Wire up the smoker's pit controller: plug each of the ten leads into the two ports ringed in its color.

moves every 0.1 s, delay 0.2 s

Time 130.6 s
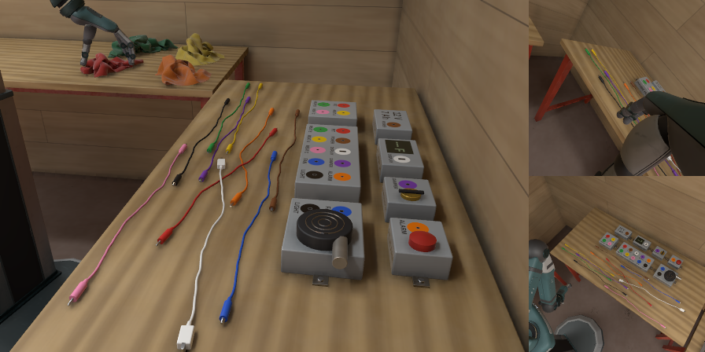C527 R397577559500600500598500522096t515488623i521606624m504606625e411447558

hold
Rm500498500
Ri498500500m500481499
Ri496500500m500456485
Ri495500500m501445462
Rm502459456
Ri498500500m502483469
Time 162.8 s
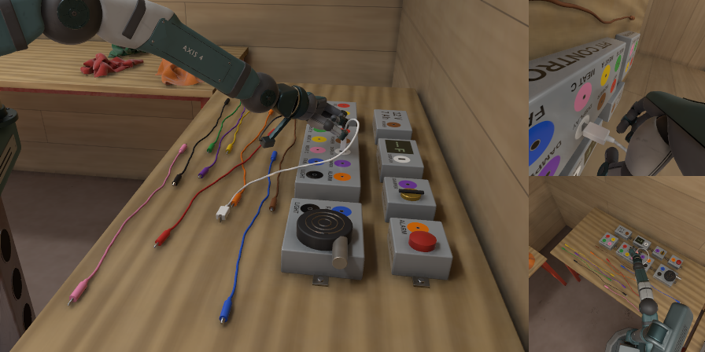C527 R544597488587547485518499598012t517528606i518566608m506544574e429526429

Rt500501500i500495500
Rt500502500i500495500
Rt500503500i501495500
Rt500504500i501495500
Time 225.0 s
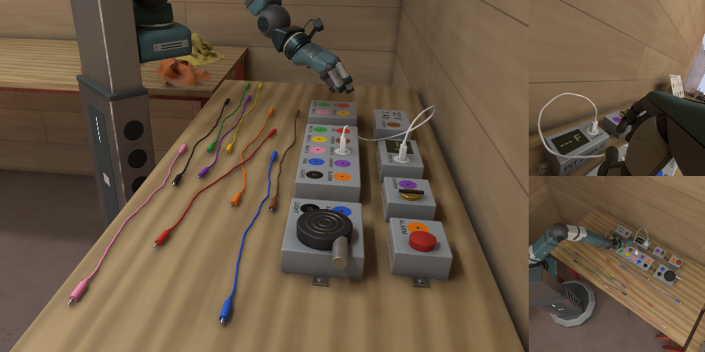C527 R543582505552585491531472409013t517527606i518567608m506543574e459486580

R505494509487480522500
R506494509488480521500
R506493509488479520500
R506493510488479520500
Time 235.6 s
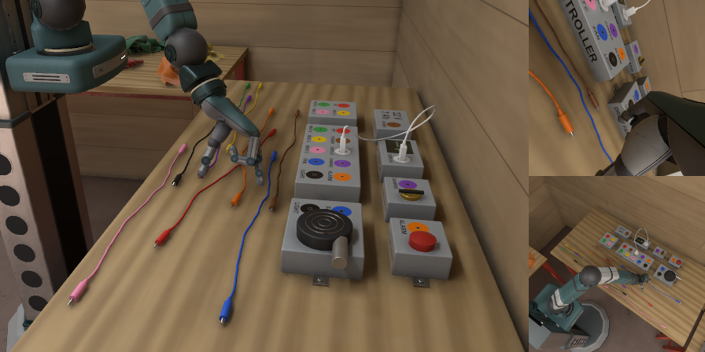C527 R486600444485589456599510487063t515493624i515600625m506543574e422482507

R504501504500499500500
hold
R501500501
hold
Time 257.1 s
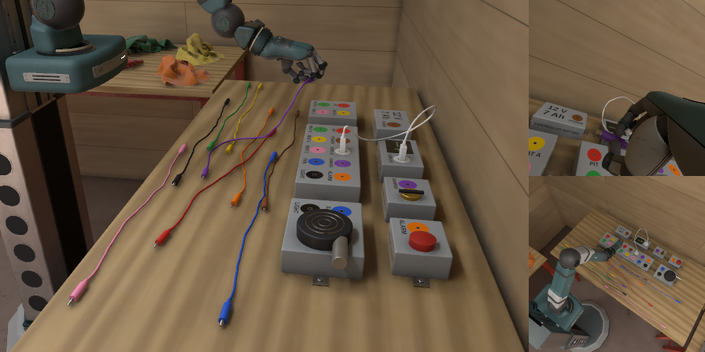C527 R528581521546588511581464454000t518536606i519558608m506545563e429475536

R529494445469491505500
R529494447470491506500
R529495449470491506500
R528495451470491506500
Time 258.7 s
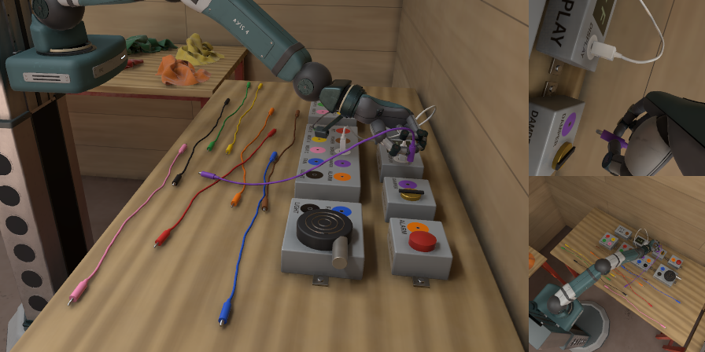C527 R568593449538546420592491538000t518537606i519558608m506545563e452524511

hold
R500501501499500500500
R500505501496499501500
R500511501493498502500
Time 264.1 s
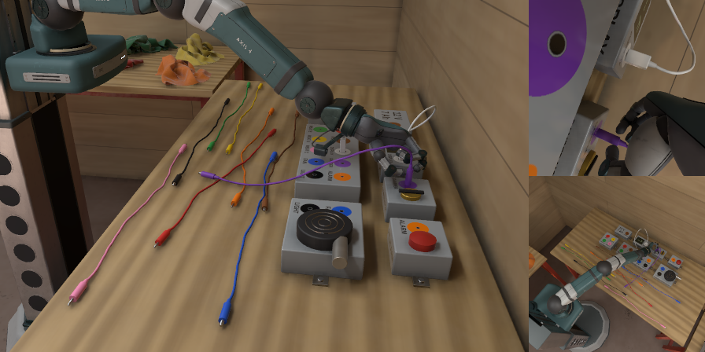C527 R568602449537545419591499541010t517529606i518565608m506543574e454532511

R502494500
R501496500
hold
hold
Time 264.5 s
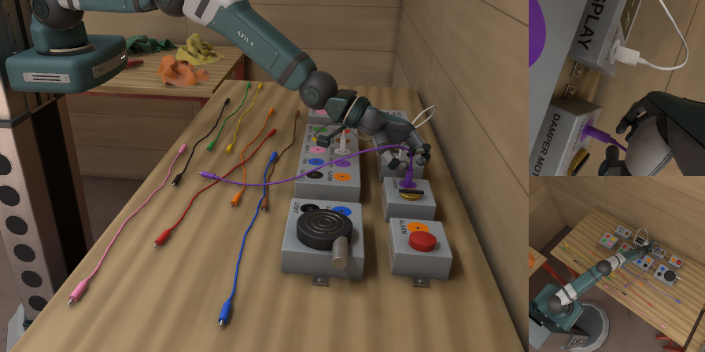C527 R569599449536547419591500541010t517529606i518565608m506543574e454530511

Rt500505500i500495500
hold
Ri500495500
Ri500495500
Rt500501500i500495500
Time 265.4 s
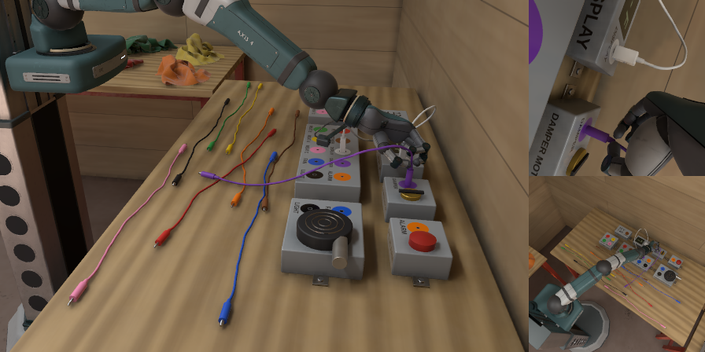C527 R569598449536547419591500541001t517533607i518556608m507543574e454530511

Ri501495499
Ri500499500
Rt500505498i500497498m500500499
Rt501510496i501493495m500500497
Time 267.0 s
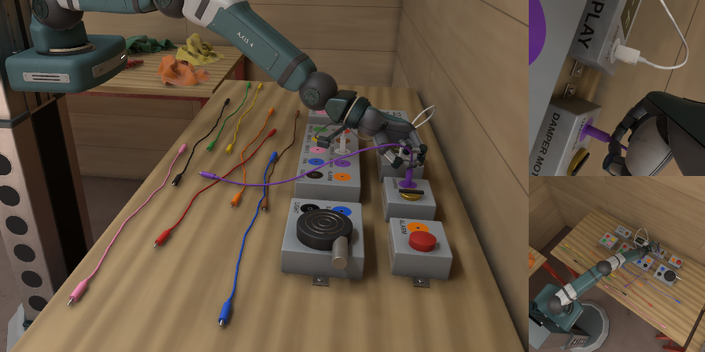C527 R569599449536546419591499541000t517536606i519550607m507543564e454531511

hold
hold
R499506499
R499503499m500501499
R500502499500500501500t502509496i502493494m500500502
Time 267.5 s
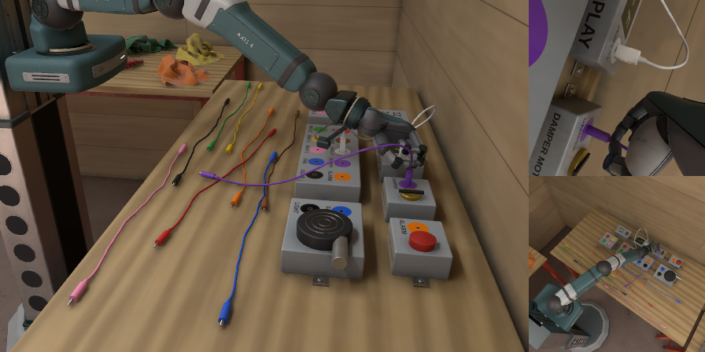C527 R569599449536546419591499541000t517536606i519550607m507544563e454531511

Rt501500500i499505499m500499507
R499503500t500494501i498514500m500499506
Rt501492502i498515501m499499508
R501501501t501493501
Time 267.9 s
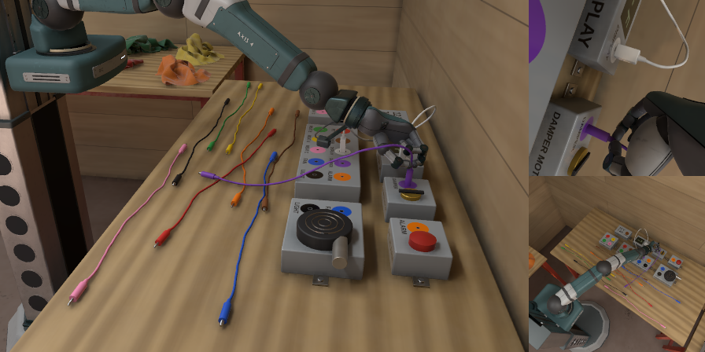C527 R569599448536547419591500541000t517535605i519553607m507544567e454531511

Rt500498500i499504500
Rm500501502
Ri500499500
Rm500500501
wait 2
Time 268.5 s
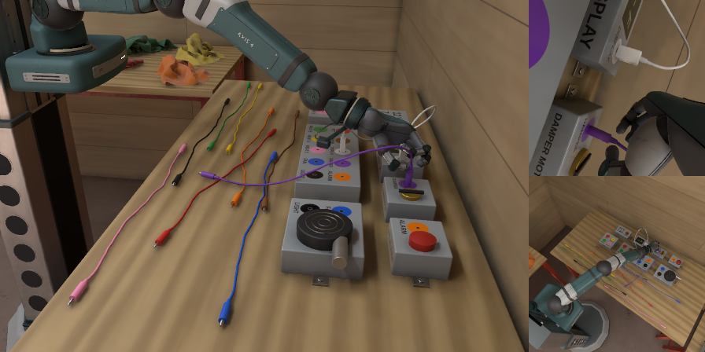C527 R569599449536547419591500541011t517529607i517565608m506543574e454531511

R498496505500500500500
R495491511500499500500
R492483517500498500500
R487478520t500498500i500502500
R475477523500499500500
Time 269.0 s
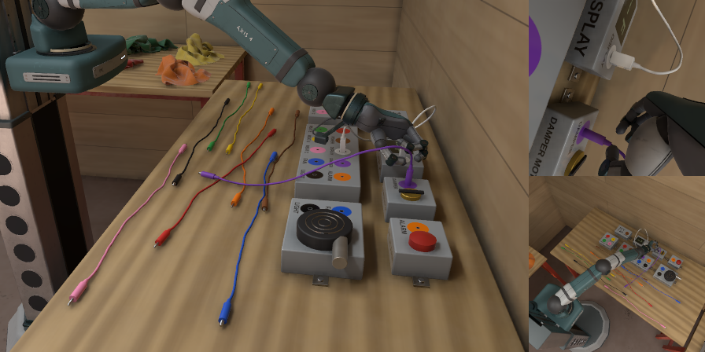C527 R568597452537547420591500542010t517529607i517565608m506543574e453527512

R461480524500499500500
R449483526
R445485526503501500500
R449487520510505497500
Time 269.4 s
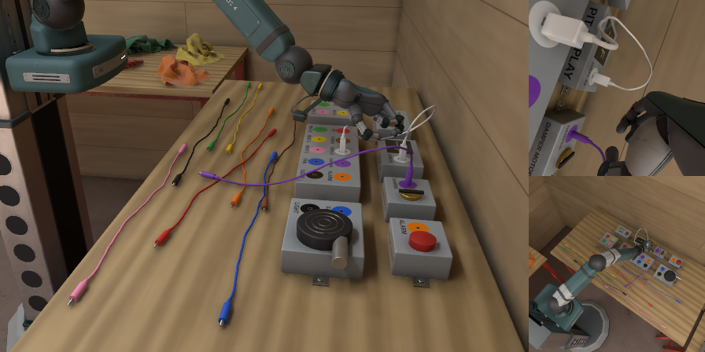C527 R555588462539547420590500544013t517527606i517567608m506543574e449507516

R458489512517509494500
R472492503523512492500
R482495497525514491500
R487496494526515491500
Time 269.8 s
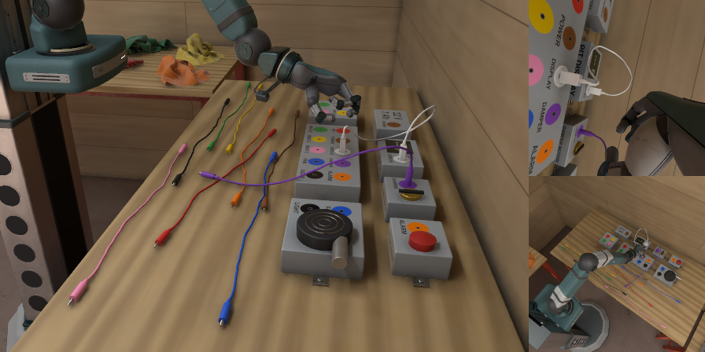C527 R536583470536557426593487535013t517527606i517567608m506543574e438489520

R487496495526515491500
R487496495526516490500
R487496495525516490500
R487496495524516490500
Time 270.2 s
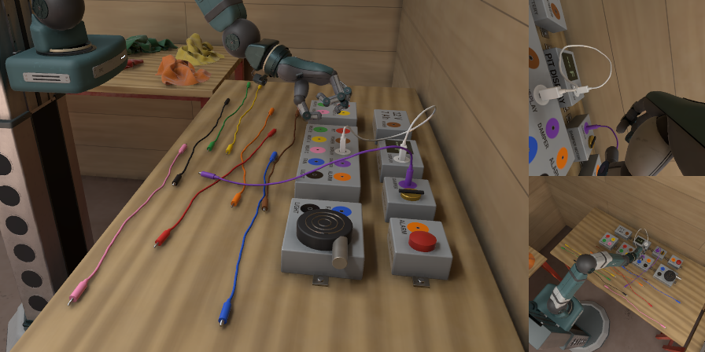C527 R530582469531578445594467505013t517527606i517567608m506543574e433484520

R487496495524516489500
R486497495524516489500
R487496495524516489500
R486496495524517489500
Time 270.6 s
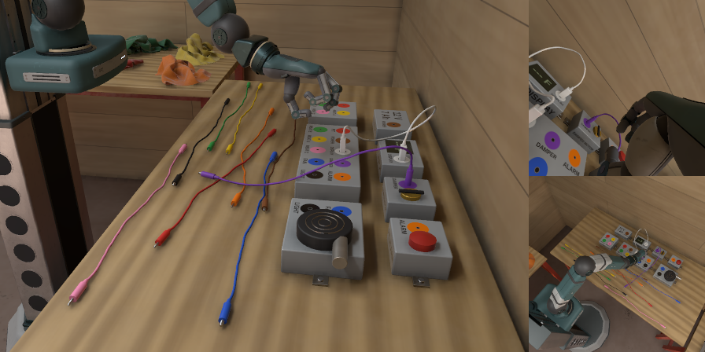C527 R524581468534589468585457470013t517527606i517567608m506543574e429481519

R485496495524517488500
R484496495523517488500
R484495495523517488500
R484496496522517488500
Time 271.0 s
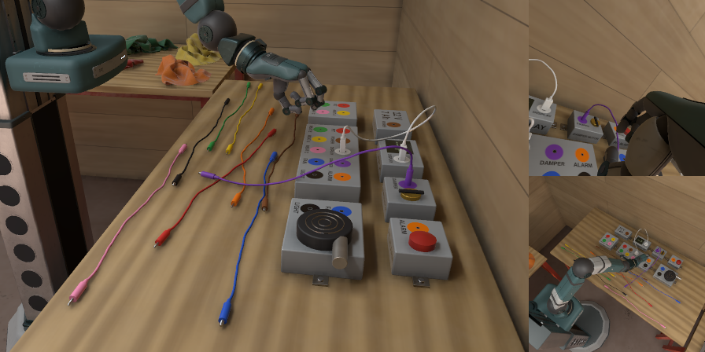C527 R519579467544589491566461436013t517527606i517567608m506543574e426478518

R484496496522517488500
R484496495521517489500
R485496495520516489500
R488497496517514490500
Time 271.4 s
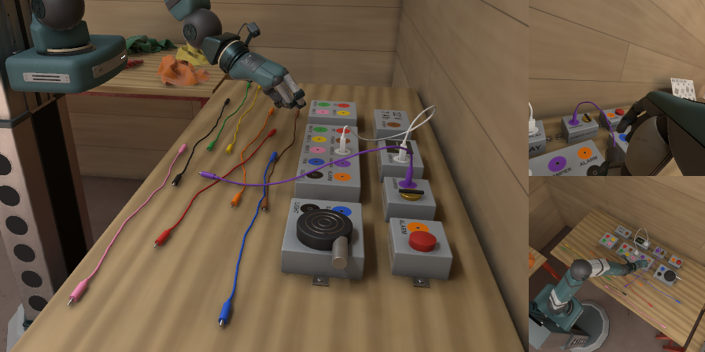C527 R513577466558581506541477412013t517527606i517567608m506543574e422475518

R490498497515512492500
R492498498511509494500
R494498499508507495500
R496499499
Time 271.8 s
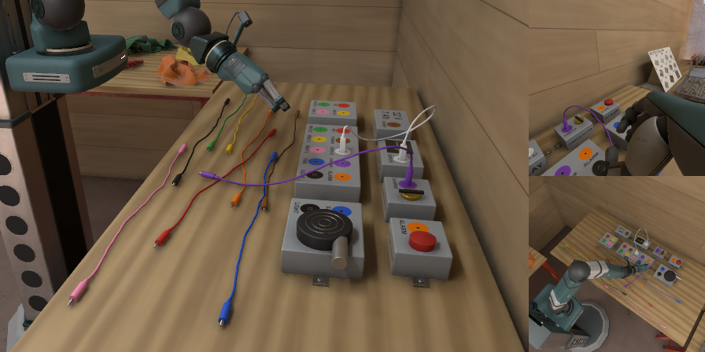C527 R508575465570570512521495402013t517527606i517567608m506543574e419473518

R499500499
R500500500500500500500
hold
R500500500
B500500505
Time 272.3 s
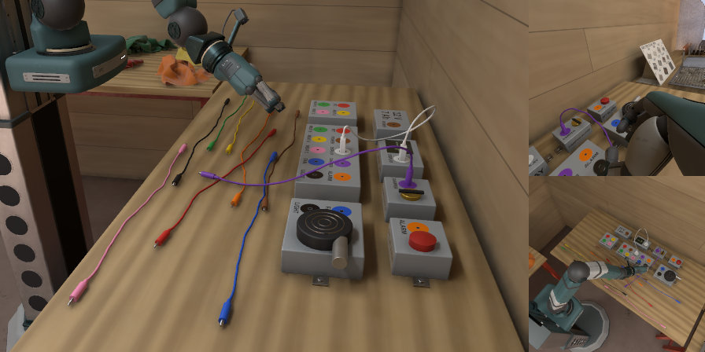C527 R507575465573567512517500401013t517527606i517567608m506543574e418473518

B500500516
B500500530
R501500501 B500500541
R501500501 B500500551
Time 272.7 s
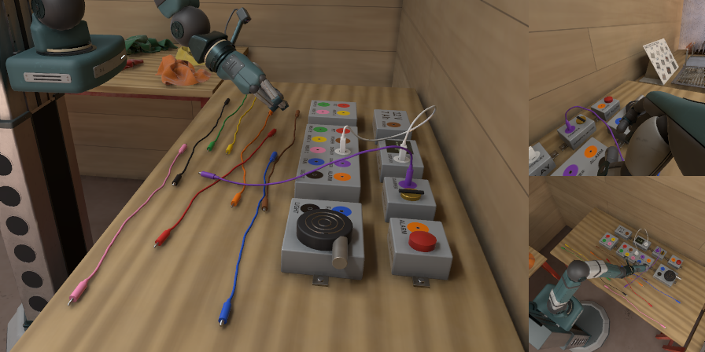C527 R510575469573567514519500402013t517527606i517567608m506543574e418473519

R500500501 B500500560
B500500568
R500500501 B500500574
B500500578
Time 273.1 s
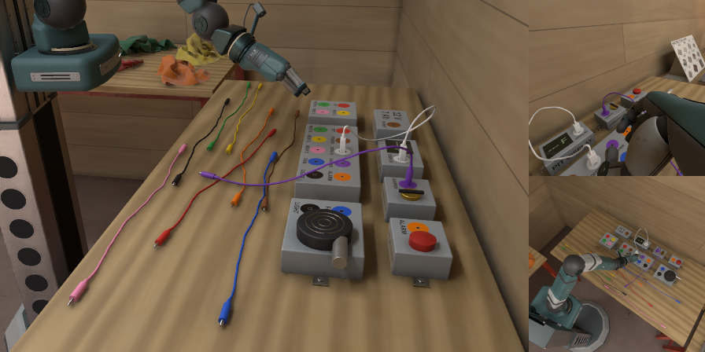C527 R520575493570567526535500406013t517527606i517567608m506543574e422473527

B500500580
B500500580
B500500578
B500500574
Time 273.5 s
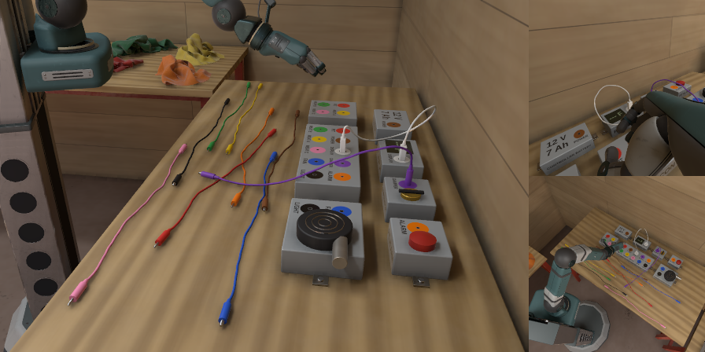C527 R529575531562567541555500417013t517527606i517567608m506543574e426473541

B500500570
B500500562
B500500553
B500500543
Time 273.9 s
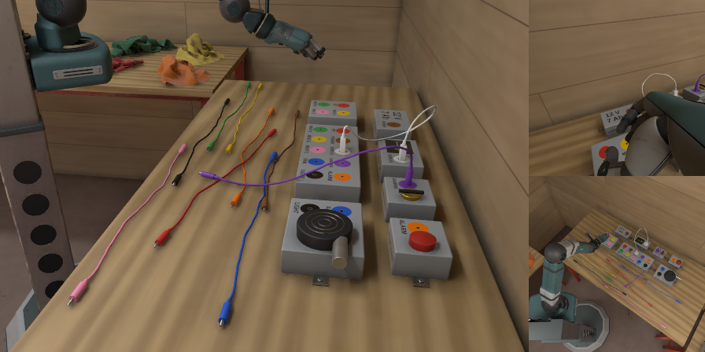C527 R529575567552567553572500430013t517527606i517567608m506543574e426473556

R500500499 B500500532
B500500520
hold
R500500499 B507500501
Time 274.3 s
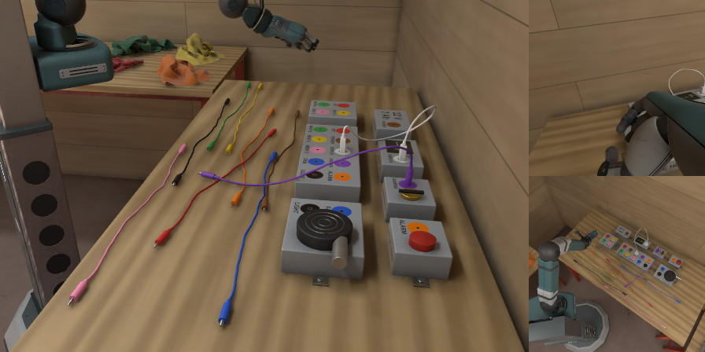C527 R526575586545567559579500439013t517527606i517567608m506543574e424473564

B520500499
R502501501 B535500500
B547500501
B556500501
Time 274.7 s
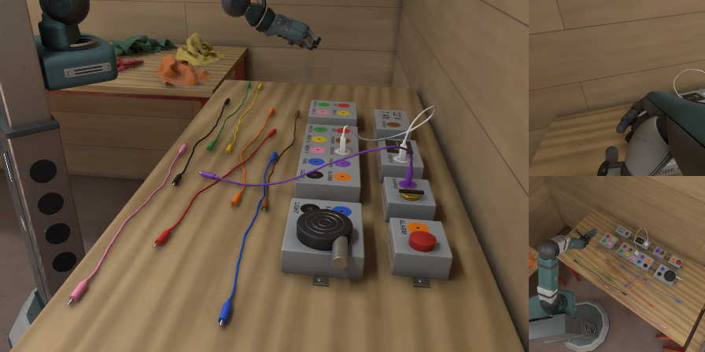C527 R529575590545567559580500440013t517527606i517567608m506543574e427473567

B561500501
B562500501
B561500501
B556500501
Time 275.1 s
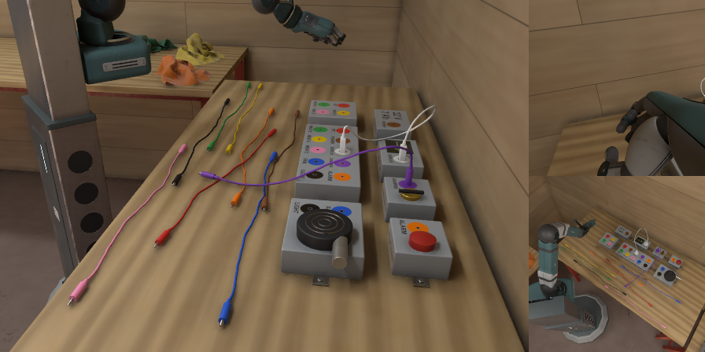C527 R549575605545567559580500440013t517527606i517567608m506543574e445473580

B547500501
B535500501
B521500501
hold
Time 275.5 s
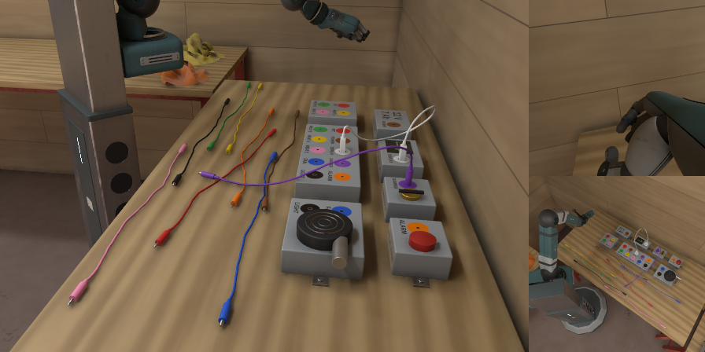C527 R567576619544567559580500440013t517527606i517567608m506543574e464473594

hold
hold
hold
hold
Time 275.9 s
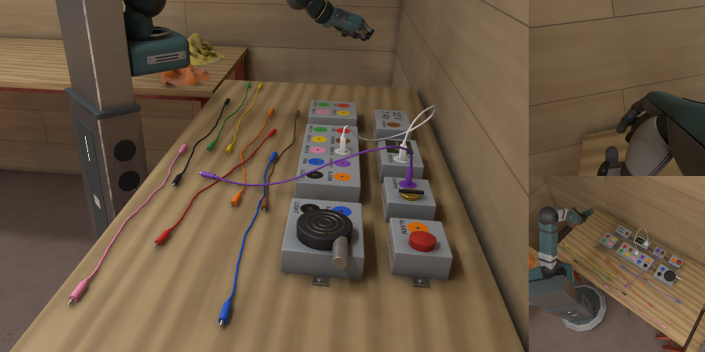C527 R569575621545567560580500440013t517527606i517567608m506543574e468473598

hold
R493501491500501500500t500502500i500497500
R486503481500503500500t500502499i500498499
R479505471500505500500t501507498i501494498m500500498
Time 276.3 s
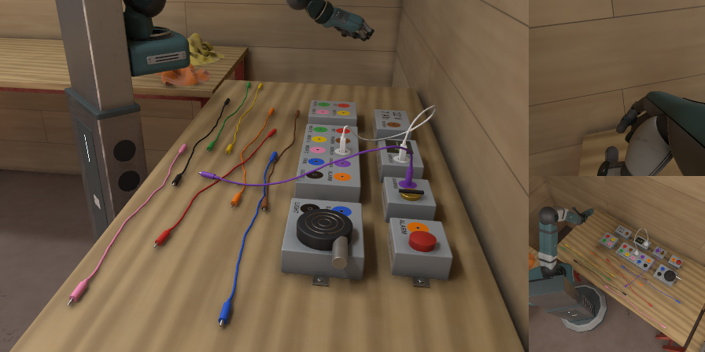C527 R569575621545567559580500440013t517527606i517567608m506543574e468473598

R473507462500507501500t500502499i500497499m500500499
R467509455499508501500t501506498i501493498m500500498
R464509450499510501500t500499500i500499500m500500501
R462510446499511501500t501505499i501494498m500500499
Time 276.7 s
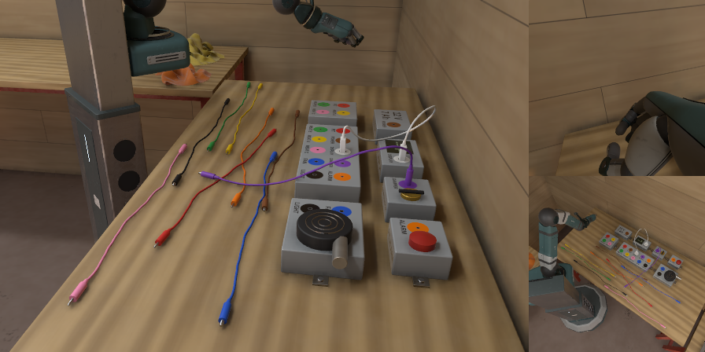C527 R559578607549567555575500434006t518532605i518563607m506543573e465470594

R464510445499512501500t500497502i500503502m500501502
R469511442499513501500i499503502
R474512439499514501500
R479513437499515501500
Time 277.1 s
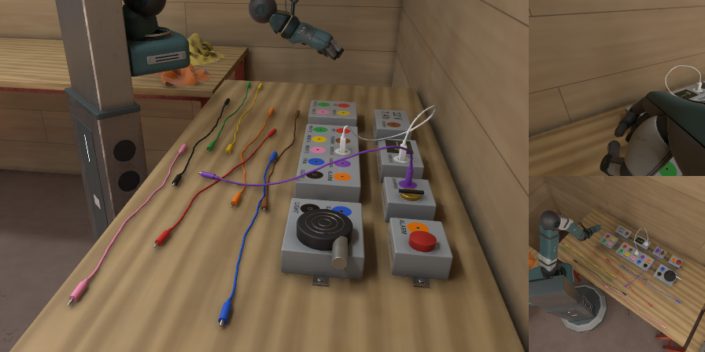C527 R545582585557569546563500422004t518533605i518561607m506543573e460468587

R483514436499515501500
R482515436499515502500
R480514436499515502500
R475514437499515501500
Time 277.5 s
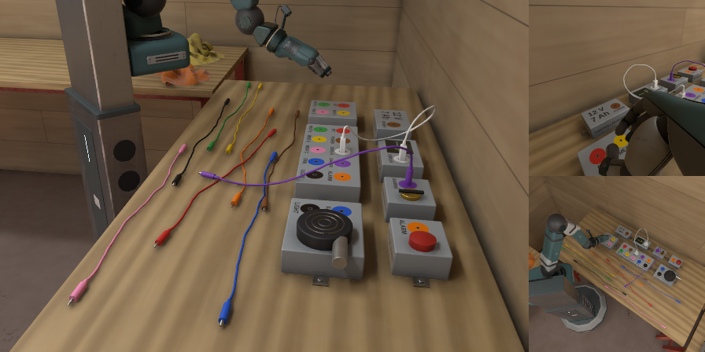C527 R537587559564570533546500411008t518531606i518563608m506544574e461469577

R471514439499515501500
R468514440500515501500
R466514441500516501500
R463513444500515501500
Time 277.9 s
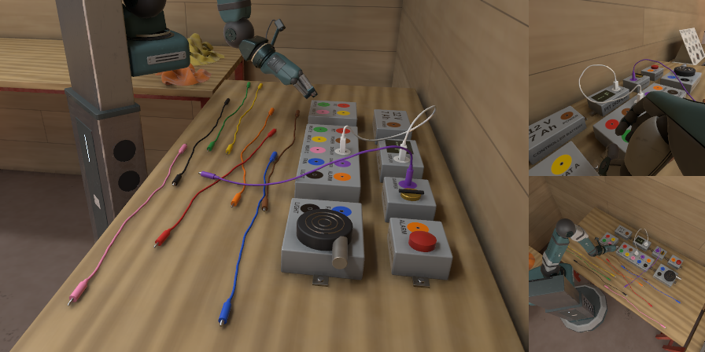C527 R527593534568571518526500403008t518531606i518563608m506544574e461473566

R459514446499515502500
R455514449499515502500
R452514451500515501500
R449514456500515501500
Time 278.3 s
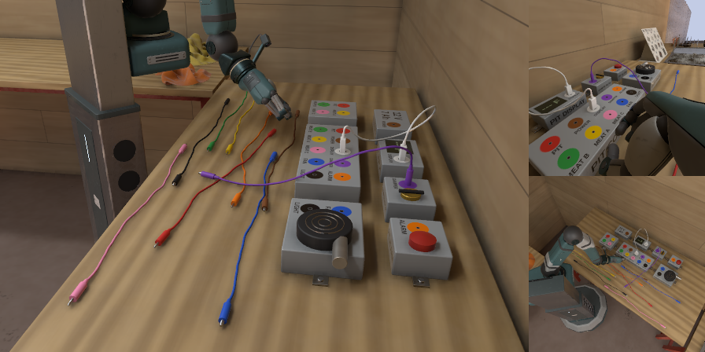C527 R512599511569572503505500400008t518531606i518563608m506544575e458477553

R445515461500515501500
R440515469500515501500
R438514477500515501500
R442512483500514501500
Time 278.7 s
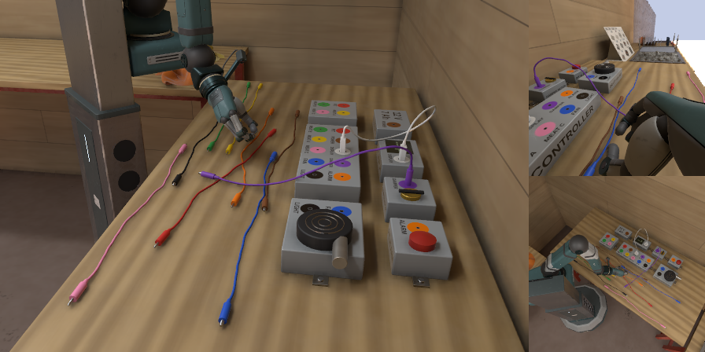C527 R491605494567573489483500401008t518531606i518563608m506544575e452481541

R451510486500512501500
R462508489500509501500
R473506493500506501500
R485503496500503501500
